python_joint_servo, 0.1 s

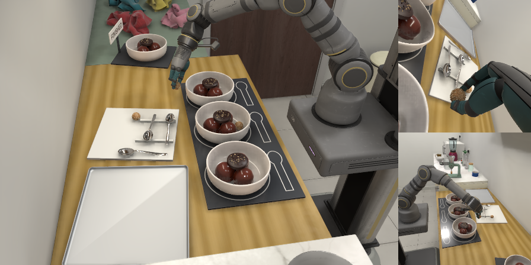R joints 15 35 -22 86 63 66 -120, 540 -149 92, 19 -1 -98, 58 81 11, 10, tips 13 23 105, 12 55 106, 6 37 56. Torso joints 488. Base. Camera 623 815 697, -12 -76 -64, -99 16 0
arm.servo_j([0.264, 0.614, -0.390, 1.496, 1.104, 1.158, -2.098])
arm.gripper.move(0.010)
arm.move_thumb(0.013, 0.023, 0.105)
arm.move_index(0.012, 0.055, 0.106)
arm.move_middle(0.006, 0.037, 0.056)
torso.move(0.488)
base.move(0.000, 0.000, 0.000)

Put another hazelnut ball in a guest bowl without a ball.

arm.servo_j([0.327, 0.574, -0.415, 1.530, 1.002, 1.360, -2.257])
arm.gripper.move(0.000)
arm.move_thumb(0.013, 0.030, 0.103)
arm.move_index(0.013, 0.049, 0.104)
arm.move_middle(0.006, 0.037, 0.057)
